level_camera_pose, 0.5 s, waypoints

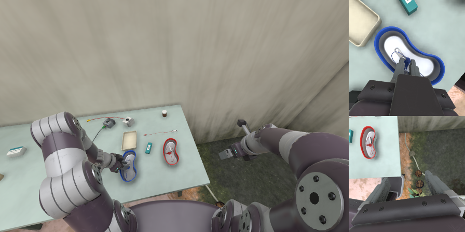R 258 501 292, -9 94 33, 95 -2 31, 94. L -296 737 341, 30 92 26, 64 1 -77, 18. Base. Camera 1577, 0 69 73, 100 0 0
R564625323491594533595498531094 L426684335530592526564501423018 B500500500

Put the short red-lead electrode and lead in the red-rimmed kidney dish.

L426678335530592526564501423017
